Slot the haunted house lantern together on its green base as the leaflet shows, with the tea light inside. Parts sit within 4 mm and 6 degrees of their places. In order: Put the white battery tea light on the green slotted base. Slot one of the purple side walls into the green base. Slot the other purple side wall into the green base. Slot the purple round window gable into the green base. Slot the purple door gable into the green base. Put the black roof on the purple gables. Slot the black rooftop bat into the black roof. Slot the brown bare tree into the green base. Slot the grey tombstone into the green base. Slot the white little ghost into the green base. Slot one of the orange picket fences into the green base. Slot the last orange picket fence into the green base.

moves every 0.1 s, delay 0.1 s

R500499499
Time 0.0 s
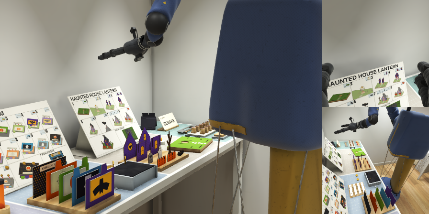C510 R453534783442534574579502561152t500408677i515590678m485590678e538411760

B499500502
B497502508
B495504516
R500498496 B493505525
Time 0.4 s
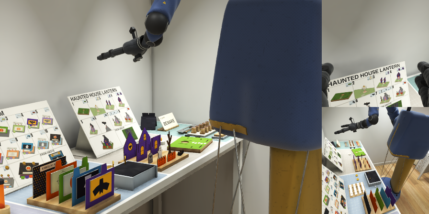C510 R452534780441535573578502562152t500408677i515590678m485590678e538411759

B490506533
B487508540
B485510547
B483511554
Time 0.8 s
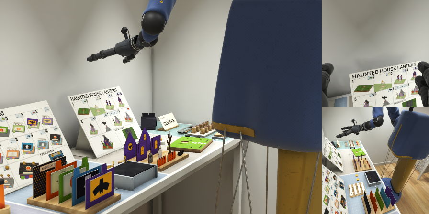C510 R442534759434535567571502570152t500408677i515590678m485590678e530410748

B480512561
B478512567
B477513572
B475515576
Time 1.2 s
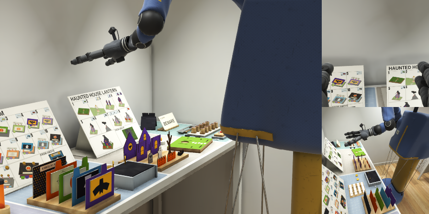C510 R430534718423535553557502582152t500408677i515590678m485590678e519410725

B474515579
B474515581
B473516583
B472516584
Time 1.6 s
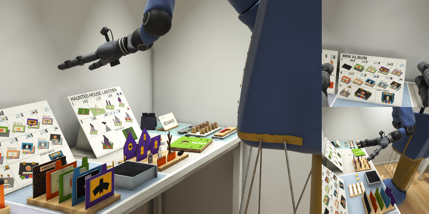C510 R426534665412535534536502593152t500408677i515590678m485590678e511410693

B473516584
B473516583
B473516582
B474515580
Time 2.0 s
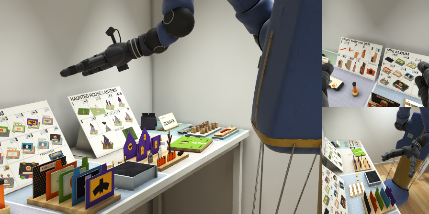C510 R436534609407535511512502599152t500408677i515590678m485590678e511410658

B475514576
B476514572
B478513567
B480512562
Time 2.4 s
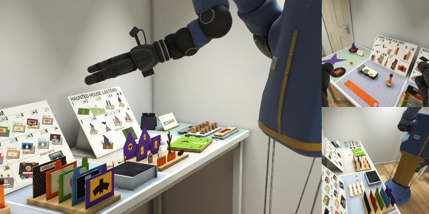C510 R456534563407535490490502599152t500408677i515590678m485590678e519411626

B482511556
B484509549
B487508542
B489507534
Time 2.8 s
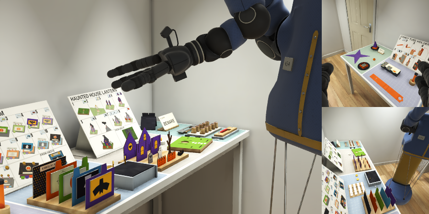C510 R476534533409535475474502597152t500408677i515590678m485590678e529411604

B492505526
B494504518
B497502510
hold
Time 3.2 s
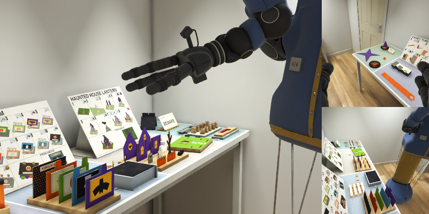C510 R487534521411535469467502595152t500408677i515590678m485590678e535411594

hold
hold
hold
hold
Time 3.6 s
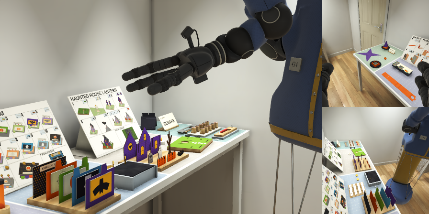C510 R487534521412535468467502594152t500408677i515590678m485590678e536411594

hold
hold
hold
R499499503498501498500t500508500i500492500m500492500e497497507
R496499505496502495500t500512500i500488500m500488500e495493514
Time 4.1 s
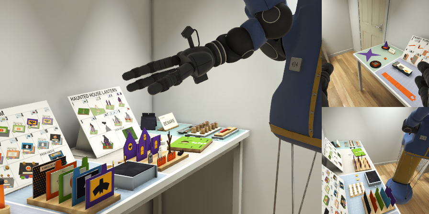C510 R487534521412535468467502594152t500408677i515590678m485590678e536411594

R494499508495502492500t500511500i500489500m500489500e486493523
R493499510494502491500t500509499i500490499m500490499
R489499513493503489500t500507500i500489500m500489500
R485499516491504486500t500506500i500489500m500489500
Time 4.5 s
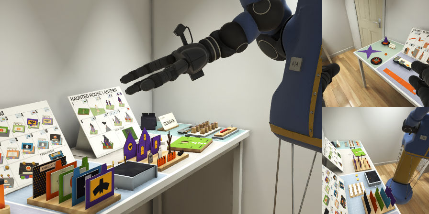C510 R484534524414541468471512595133t500421677i515576678m485576678e532407602

R481499520489505485500t500506500i500489500m500489500
R479498524488506484500t500507500i500489500m500489500
R477499527487507484500t500507500i500489500m500489500e458508572
R476499529487507485500t500508500i500489500m500489500e461512574
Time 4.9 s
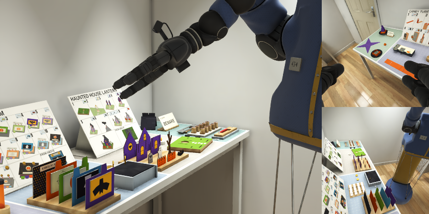C510 R476534532422553468483532593110t500430677i515563678m485563678e515408626

R475500531488507486500t500509500i500488500m500488500e462516576
R474501533488507486500t500509500i500488500m500488500e465521577
R473503536488508486500t500509500i500488500m500488500e469524578
R472504540488508487500t500509500i500490500m500490500e474528579
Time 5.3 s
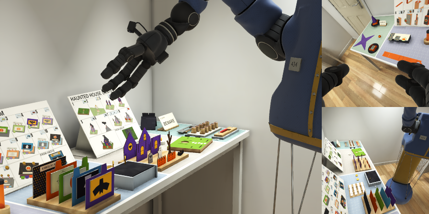C510 R465535545430563465502550586087t500440677i515549678m485549678e500413657

R471505542488509488500t500509500i500495500m500495500e479531579
R471508546488509489500t500511500i500496500m500496500e484534579
R471510550489510489500t500511500i500498500m500498500e488537580
R471511554490510489500t500503499i500495499m500495499e493540580
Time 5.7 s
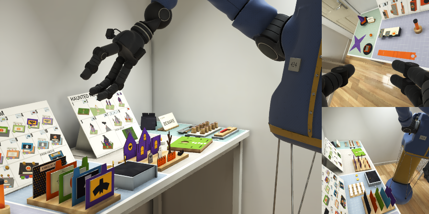C510 R452538564437568462523563574067t500451677i515540678m485540678e492425690

R472514557490511490500t500502500i500499500m500499500e499542578
R474516560490511490500t500504499i500497499m500497499e505544576
R476519562492511491500t500512498i500494499m500494499e509544574
R478519564492511492500t500501500i500501500m500501500e515545571
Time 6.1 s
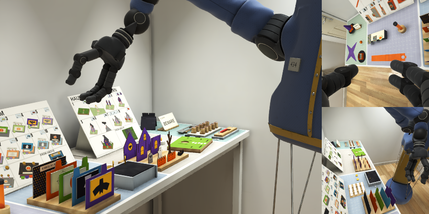C510 R440545588442572461544568559058t500457677i515537678m485537678e492441723

R481522566493512492500t500499501e519546568
R485522568494512492500e524547565
R487524569495512493500e528548562
R490525572495512493500e533550560
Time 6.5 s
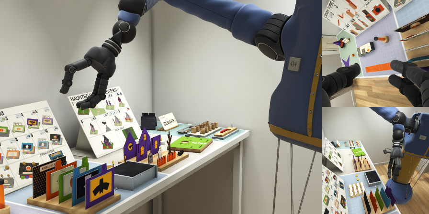C510 R431554617445574463561567542055t500460677i515537678m485537678e500460752

R494526573496512493500i500501500m500501500e536551556
R498524572497512494500e538553551
R500524570498511494500e540554546
R503523568498511494500e541554540
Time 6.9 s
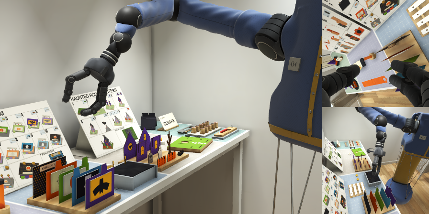C510 R427565649446577467574563526056t500459677i515538678m485538678e516481776

R506522567499511494500
R509520567500510495500
R511520567500510495500
R514519569501510494500
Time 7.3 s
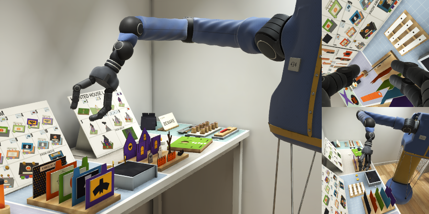C510 R429576678448581472582557512057t500459677i515538678m485538678e535506792

R516518570501510494500e543559514
R519516570502510494500e544559511
R523516573502510494500e543553506
R525513570503510494500e540539505
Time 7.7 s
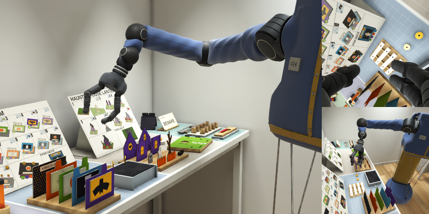C510 R436585709452585478587550500057t500459677i515538678m485538678e555533799

R523509558503509495500e532526503
R519505547503507496500e525509504
R517503542503506496500e525494508
R518503542503505496500e525486509
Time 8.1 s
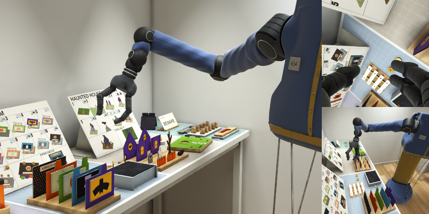C510 R446590735456588485590543490057t500459677i515538678m485538678e570546800

R520501542503505496500e526484509
R521501541503505496500e525485508
R521501541503505496500e525482508
R522501542502505495500e526479508
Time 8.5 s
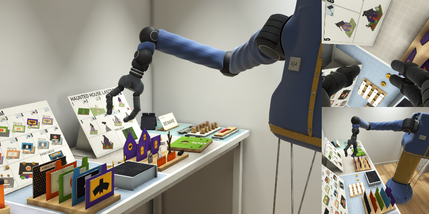C510 R454592753460591490591538485057t500459677i515538678m485538678e582541804

R525500544502505495500e527479507
R526500545503505495500e526479506
R527499545503505495500e523476505
R529499546503505494500e524472505
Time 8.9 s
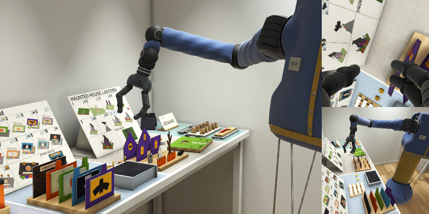C510 R464593772466594495592533479057t500459677i515538678m485538678e594533807

R530499546503505493500e521472504
R532501548503505492500e518471503
R534504550502505491500e517469502
R536512550502506490500e510470502
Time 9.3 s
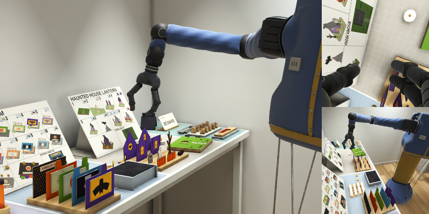C510 R477594793475597500593524474057t500459677i515538678m485538678e604521809

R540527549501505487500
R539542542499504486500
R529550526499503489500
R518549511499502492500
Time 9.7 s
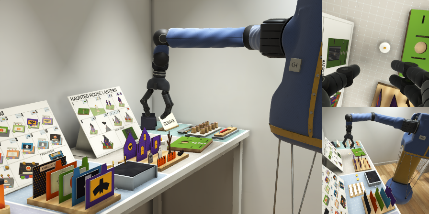C510 R494605813493600501594507467057t500459677i515538678m485538678e608511809

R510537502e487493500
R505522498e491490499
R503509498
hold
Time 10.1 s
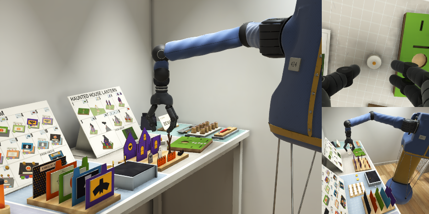C510 R499623817500600500594500466057t500459677i515538678m485538678e604507809

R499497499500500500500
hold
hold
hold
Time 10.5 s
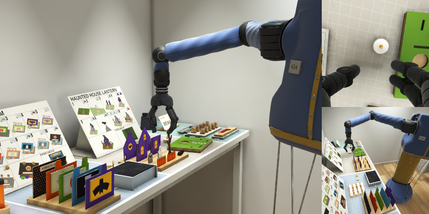C510 R499623816500600500594500466057t500459677i515538678m485538678e604507809

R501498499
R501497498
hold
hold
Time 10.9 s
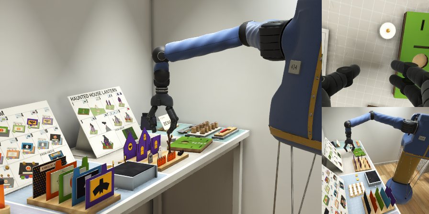C510 R499623816500600500594500466057t500459677i515538678m485538678e604507809

hold
R501492499501503501500e499492500
R502486500503506502500e501482499
R504486501505508504500e505476498
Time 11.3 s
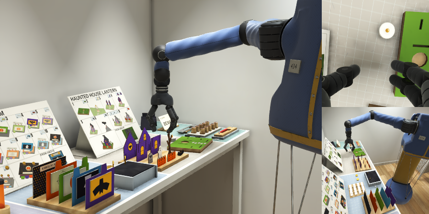C510 R499621816499600501593501463057t500459677i515538678m485538678e604506809

R504489502507510505500e510480498
R505489504508511507500e515487498
R505492504509511509500e522498499
R507494506509513510500e525503499
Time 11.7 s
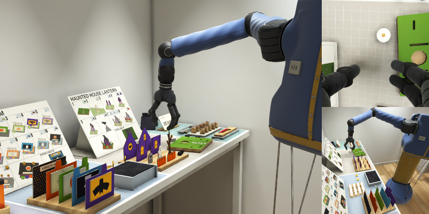C510 R501617818492599512586513450057t500459677i515538678m485539678e610497808

R508496506509514510500
R509498507510515511500
R508498508509517512500
R509498510506519512500e522508497
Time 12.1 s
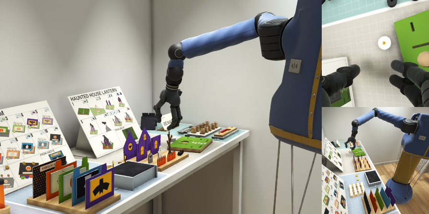C510 R504616822482594529570533436057t500459677i515539678m485539678e621497807

R509499510503521512500e518512498
R510500511499522510500e513514499
R509501511497522509500e510510499
R508503509495522509500e506512500
